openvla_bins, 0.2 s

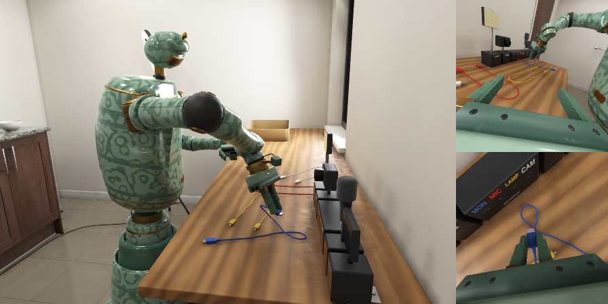R 144 171 951, 38 92 -8, -63 19 -76, 19. L 44 20 1388, 21 30 -93, -98 8 -20, 110. Base. Camera 468, -3 -97 -24

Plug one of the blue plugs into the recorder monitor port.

137 126 136 123 103 114 0 128 128 128 128 128 128 255 128 128 128
